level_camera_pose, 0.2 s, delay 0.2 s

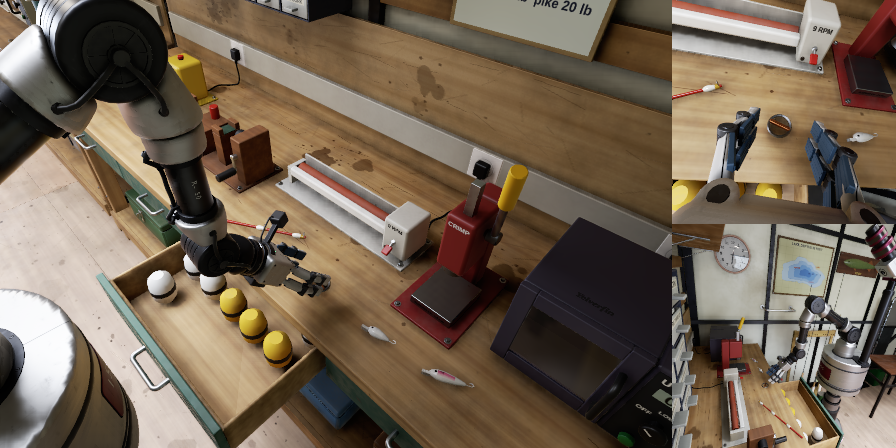R -61 663 567, 54 73 43, 62 0 -78, 75. Camera 1616, 0 68 73, 100 0 0
R485666392554573543562500422075

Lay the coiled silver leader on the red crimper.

R490673397554573543562500422065
